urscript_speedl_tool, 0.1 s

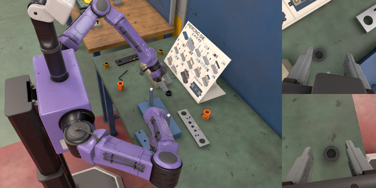R 103 1014 582, 23 83 -51, -92 0 -40, 60. L 140 990 1039, 53 82 -22, -37 -1 -93, 60. Base. Camera 1077, 0 71 70, 100 1 0

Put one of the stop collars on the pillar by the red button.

speedl(in_tool([0.000, 0.000, 0.000, 0.00, 0.00, 0.00]), a=5) # right
rq_move(93) # right
speedl(in_tool([-0.013, -0.022, 0.015, -0.07, 0.12, 0.01]), a=5) # left
rq_move(93) # left
set_base([0.000, 0.000, 0.00])
